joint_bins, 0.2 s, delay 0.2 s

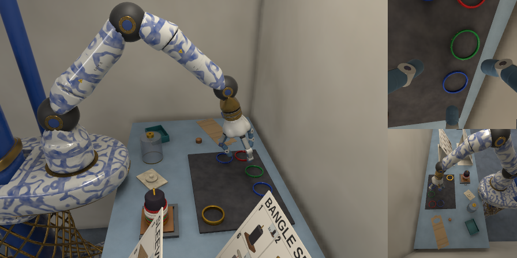R joints -3 37 -2 96 2 30 18, 625 22 123, 29 1 -96, 92 -30 27, 77, tips 0 -47 146, 40 24 147, -40 23 146. Torso joints 532. Base. Camera 395 -754 673, 7 86 -50, 100 -9 -2

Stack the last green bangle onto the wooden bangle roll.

126 162 128 75 128 168 131 139 128 128 128 128 128 128 128 128 128 128 128 128 128
